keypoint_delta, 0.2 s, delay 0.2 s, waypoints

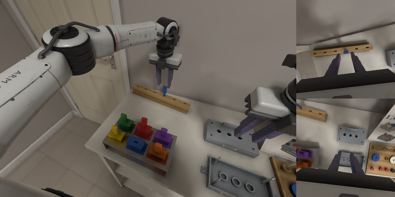R 286 315 181, 8 98 18, 92 0 -39, 34. L 82 364 496, 8 99 13, 88 -1 -47, 42. Base. Camera 503, 0 69 73, 100 0 0

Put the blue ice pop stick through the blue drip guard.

R500500501500499499499499497 L506502508500501504501500504 B500500500
